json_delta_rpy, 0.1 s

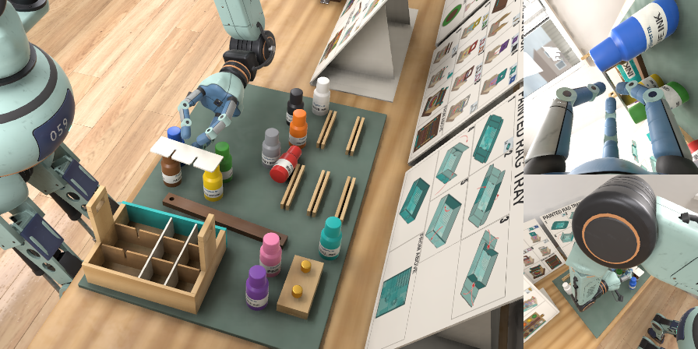R 368 -33 100, -15 -97 -19, 87 -4 -50, 18, tips 0 -17 146, 15 9 146, -15 9 146. Base. Camera 676 -772 821, -17 68 -72, 97 26 2

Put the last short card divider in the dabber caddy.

{"arm": {"position": {"x": -0.1, "y": -3.6, "z": -1.0}}}
